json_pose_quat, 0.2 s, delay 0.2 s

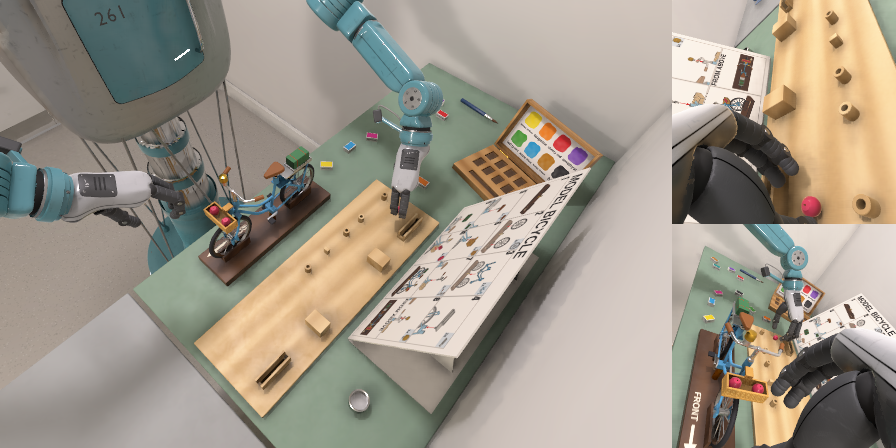R 373 -193 222, -5 20 -98, 49 86 15, 45, tips 15 17 125, 24 77 125, 6 77 125. L 580 227 39, 11 6 -99, -50 86 0, 37, tips 15 -21 124, 24 -73 125, 7 -73 125. Base. Camera 797 -277 735, -34 43 -84, 74 67 5
{"right": {"position": [0.373, -0.193, 0.222], "rotation": [0.049, -0.249, -0.963, -0.092], "gripper": 0.045, "thumb": [0.015, 0.017, 0.125], "index": [0.024, 0.077, 0.125], "middle": [0.006, 0.077, 0.125]}, "left": {"position": [0.580, 0.227, 0.039], "rotation": [0.059, -0.260, 0.964, 0.015], "gripper": 0.037, "thumb": [0.015, -0.021, 0.124], "index": [0.024, -0.073, 0.125], "middle": [0.007, -0.073, 0.125]}, "base": [0.000, 0.000, 0.000]}

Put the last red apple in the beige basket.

{"right": {"position": [0.372, -0.217, 0.231], "rotation": [0.053, -0.348, -0.931, -0.101], "thumb": [0.016, 0.017, 0.125]}, "left": {"gripper": 0.036}}
